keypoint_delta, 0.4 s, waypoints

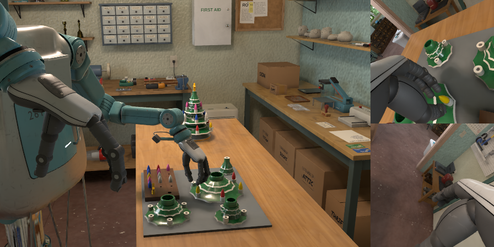R -146 207 487, 0 100 0, 96 0 -28, 96, tips 15 -12 123, 21 106 124, 4 106 125. L 24 544 1215, 0 100 0, -80 0 60, 20, tips 15 -29 124, 24 -64 125, 6 -65 125. Base. Camera 619, 0 28 96, 100 2 0

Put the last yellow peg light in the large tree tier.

R500500500 L392497579492499481508499516t500500500i500500500m500500500 B500500500
